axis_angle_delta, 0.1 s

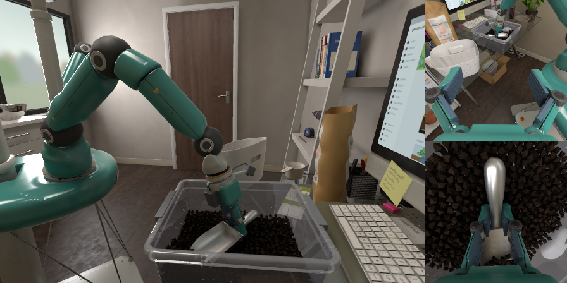R 383 -652 71, 19 -23 -95, 5 -97 24, 17. L 445 39 407, -10 -96 -27, -99 13 -8, 96. Camera 73 -1009 427, 54 80 -26, 83 -56 -2

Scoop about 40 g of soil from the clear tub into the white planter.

right position: -1.4 -0.2 -0.6; rotation: -0.19 0.97 -0.12 4.1; gripper: 0.0
left position: -0.1 0.0 0.0; rotation: -0.10 -0.98 -0.15 0.1
